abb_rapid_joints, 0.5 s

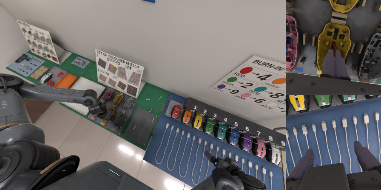R joints -16 -8 28 138 39 -106 -65, 296 -402 146, 34 1 -94, 0 -100 0, 94. L joints 74 75 -120 127 -53 -30 -47, 246 342 41, 1 0 -100, -1 -100 0, 4. Torso joints 505. Base. Head 25 66. Camera 214 26 795, 37 17 -91, 42 -91 0
T_ROB_R: MoveAbsJ [-16.0,-8.4,27.6,138.3,38.5,-106.1,-64.8], vmax, fine, tool0;
T_ROB_R: g_MoveTo 94.0;
T_ROB_L: MoveAbsJ [74.0,74.9,-120.3,127.4,-52.6,-29.7,-47.1], vmax, fine, tool0;
T_ROB_L: g_MoveTo 3.9;
Set_torso [504.7];
Set_base [0.0,0.0,0.0];
Set_head [25.0,65.9];

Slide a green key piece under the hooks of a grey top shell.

T_ROB_R: MoveAbsJ [-16.0,-8.2,27.6,138.5,38.4,-106.3,-64.6], vmax, fine, tool0;
T_ROB_L: MoveAbsJ [75.7,76.5,-118.8,129.6,-56.4,-28.4,-45.1], vmax, fine, tool0;
T_ROB_L: g_MoveTo 7.0;
Set_base [0.0,0.1,0.0];
Set_head [24.8,65.9];
